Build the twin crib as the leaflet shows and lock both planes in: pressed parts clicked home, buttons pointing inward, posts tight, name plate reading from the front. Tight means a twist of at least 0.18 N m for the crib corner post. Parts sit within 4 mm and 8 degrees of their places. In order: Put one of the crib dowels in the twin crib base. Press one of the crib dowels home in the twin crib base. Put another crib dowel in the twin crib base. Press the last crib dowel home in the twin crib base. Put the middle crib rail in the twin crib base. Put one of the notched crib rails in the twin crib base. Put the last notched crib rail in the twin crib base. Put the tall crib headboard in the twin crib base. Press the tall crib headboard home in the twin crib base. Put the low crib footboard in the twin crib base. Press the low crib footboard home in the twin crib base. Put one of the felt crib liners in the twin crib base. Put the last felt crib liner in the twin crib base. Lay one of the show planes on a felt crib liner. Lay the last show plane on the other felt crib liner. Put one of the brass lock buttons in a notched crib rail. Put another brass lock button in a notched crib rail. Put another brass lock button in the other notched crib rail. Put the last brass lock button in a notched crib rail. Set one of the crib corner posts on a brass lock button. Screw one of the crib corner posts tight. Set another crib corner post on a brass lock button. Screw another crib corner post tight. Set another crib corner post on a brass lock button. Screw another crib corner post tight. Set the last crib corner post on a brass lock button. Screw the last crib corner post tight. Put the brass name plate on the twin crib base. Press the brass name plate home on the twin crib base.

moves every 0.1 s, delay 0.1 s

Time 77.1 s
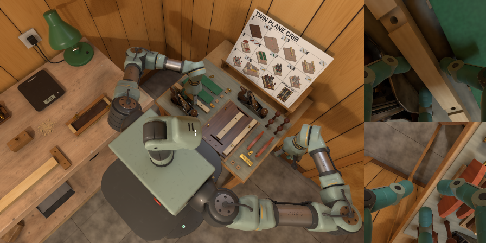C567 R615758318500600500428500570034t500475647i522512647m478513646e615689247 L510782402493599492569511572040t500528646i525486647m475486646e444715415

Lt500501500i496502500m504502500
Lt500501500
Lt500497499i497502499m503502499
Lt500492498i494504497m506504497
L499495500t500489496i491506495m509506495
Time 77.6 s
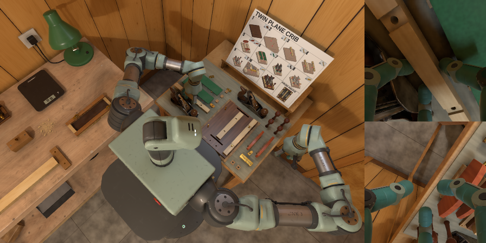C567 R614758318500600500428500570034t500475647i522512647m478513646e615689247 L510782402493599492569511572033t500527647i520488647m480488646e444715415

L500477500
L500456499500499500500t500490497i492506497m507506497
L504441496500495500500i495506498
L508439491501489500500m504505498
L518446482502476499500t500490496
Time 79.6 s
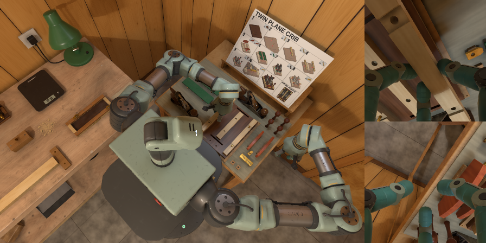C567 R615758317500600500428500570034t500475647i522512647m478513646e615689247 L545766370499600501428498570023t500525647i513490644m486489644e486710407

hold
hold
L498500499i499507498m501507498
L498502499501500499500e501497501
L498503499e502495501
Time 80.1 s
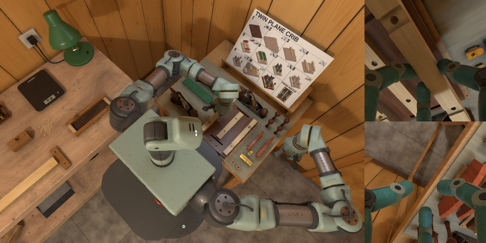C567 R615758317500600500428500570034t500475647i522512647m478513646e615689247 L545766370499600501429498570023t500525647i513490644m486490644e486711407

L498502500e502495501
L498501500500500500500
L499501500
hold
L499500500
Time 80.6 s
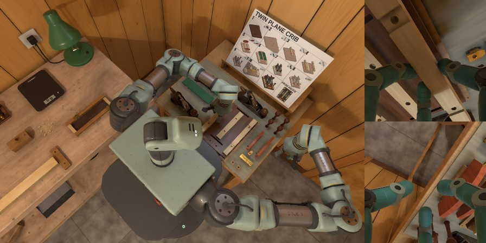C567 R615758317500600500428500570034t500475647i522512647m478513646e615689247 L545768370499600502429498570023t500525647i514490644m486490644e486709408

L498500500
L498502500t500489496i500506499
L498503500
L499505500
L499505500
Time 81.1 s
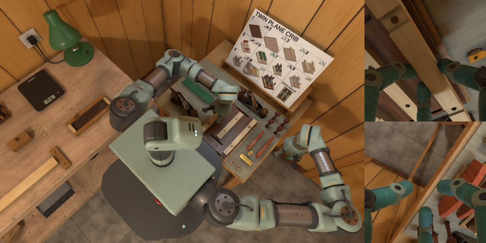C567 R615758317500600500428500570034t500475647i522512647m478513646e615689247 L545769370499600502429498570023t500525647i514490644m486490644e486710407

L499505499
L499505499
L498505500i500507499m500507499
L498505500
L498505500
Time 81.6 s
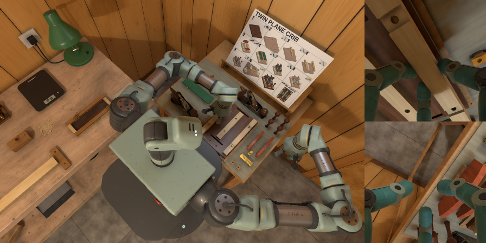C567 R615758317500600500428500570034t500475647i522512647m478513646e615689247 L545772370499600502429498570024t500525647i514490644m486490644e486712407

L499505500
L499505500
L499505500
L498505499
L498505499
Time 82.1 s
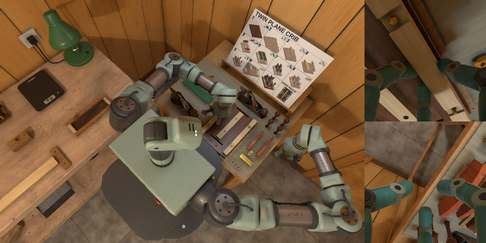C567 R615758317500600500428500570034t500475647i522512647m478513646e615689247 L545775370499600502429498570024t500525647i514490645m486490644e486714406

L498504500
hold
hold
hold
R490501508 Lt500494498i501503500m500503500
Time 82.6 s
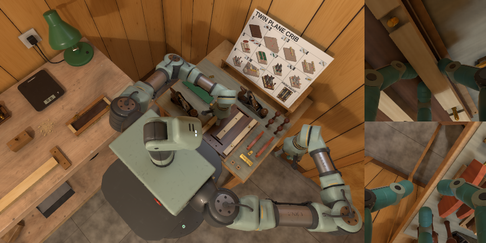C567 R615758317500600500428500570034t500475647i522512647m478513646e615689247 L545777370499600502429498570024t500525647i514490645m486490644e485715406

R481504517 Lt500499500i499500500m501500500
R470508527 Lt500502500i501499500m499499500
R467509531 L498497500t500503500i503499500m497499500
R469508529 L499484500t500504500i505499500m496499500
R475505522 L498470502500502500500t500507500i511495501m489496501
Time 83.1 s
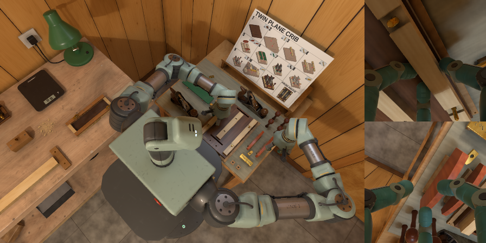C567 R605761327500600500428500570034t500475647i522512647m478513646e615692256 L545777370499600502429498570028t500528647i515489645m484489645e485715406

R485502511 L492468512500513500500t500514499i522490501m479490501
R493500504 L483477524500526500500t500519499i524488501m477488501
L475488536499538500500t500513500i518491501m483491501
L471493543499545500500t500507500
L469496546499548500500
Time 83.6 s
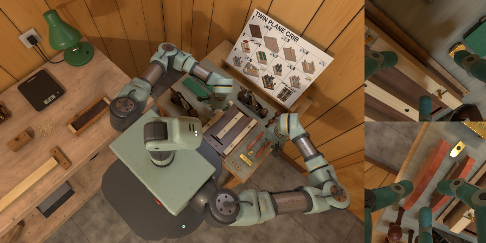C567 R600763331500600500428500570034t500475647i522512647m478513646e614694263 L539767379500600502456498590076t500547647i540477646m461477646e480705412

L469498547499549500500
L470499546499549500500
L470501546500549500500
L471503544500548500500
L473507541500544501500
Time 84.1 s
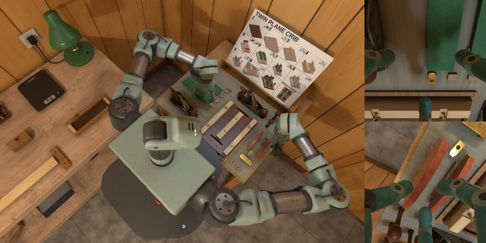C567 R600763332500600500428500570034t500475647i522512647m478513646e614694263 L525767401501600500532500595080t500548647i542476647m459476647e460695420

L478511532500535501500
L485514523500525500500
L492510511500514500500
L496504504
hold
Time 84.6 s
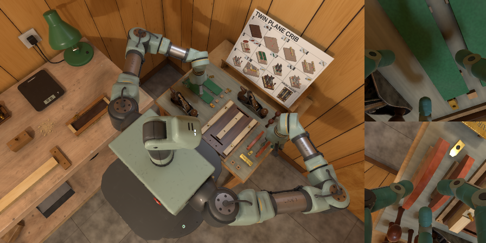C567 R600763332500600500428500570034t500475647i522512647m478513646e614694263 L518772413500600499569501572080t500548647i542476647m459476647e450692421

hold
hold
R499507499500501500500e499503504 L500499499
R500516500e498508504
R500522500e498510503
R500520499e497513504
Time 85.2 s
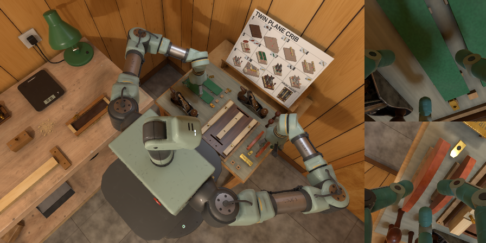C567 R600765332500600500429500570034t500475647i522512647m478513646e614695263 L518772413500600500570500572080t500548647i542476647m459476647e450692421

R499513499e498510502
Re499505502
hold
hold
hold
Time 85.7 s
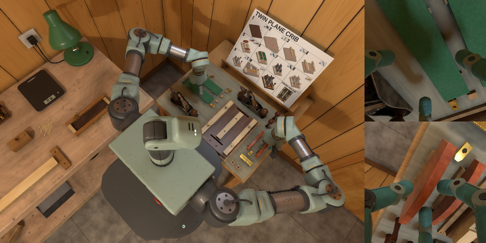C567 R600771332500600500429500570034t500475647i522512647m478513646e613698264 L518772413500600500570500572080t500548647i542476647m459476647e450693421

Rt500504500i496498500m503498500
Rt500512500i489494500m510494500
Rm510494500
Rt500503499i496498498m503498499
Rt500505497i493496495m506496496
Rt500508495i491493494m509494494
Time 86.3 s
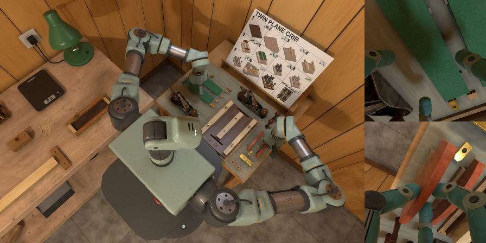C567 R600771332500600500429500570017t500484647i514509648m485509647e613698264 L518772413500600500570500572080t500548647i542476647m459476647e450693421

R499495499t500509496
R499477499t500509496i495494497m505495497
R498458502501498500500i497495498m502495499
R492452515500485499500i498494498m501495499
R485462530499471499500
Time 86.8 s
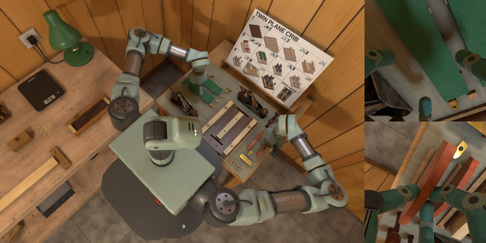C567 R600764332500600500429500570011t500484646i509507644m490507644e614694263 L518772413500600500570500572080t500548647i542476647m459476647e450693421

R478476544498458498500
R476487550499453498500
R474494552499450498500i499493498m500494498
R475497552500449497500
R475500551501449497500
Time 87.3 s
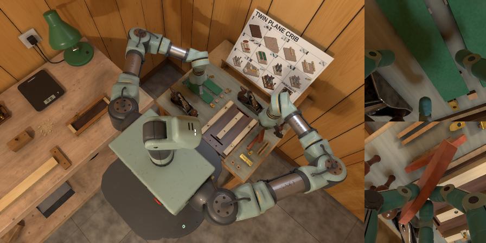C567 R591754351503600499401503516011t500484646i510507644m490507644e611685284 L518772413500600499570500572080t500548647i542476647m459476647e450693421

R475503550501450497500
R476510549501451498500i500493499m499494500
R478517545501455498500
R484523532502467499500
R491525517502482499500
